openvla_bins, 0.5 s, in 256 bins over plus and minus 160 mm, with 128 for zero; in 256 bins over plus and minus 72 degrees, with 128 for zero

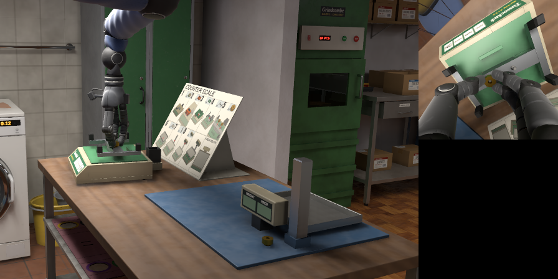R -306 3 1730, -3 98 20, 21 -19 96, 12, tips 0 -17 176, 15 16 177, -15 19 178. Base. Camera 493, 3 -98 -21

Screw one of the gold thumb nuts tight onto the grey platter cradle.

127 128 130 126 192 141 0 128 128 128 128 128 128 128 128 128 128 128 128
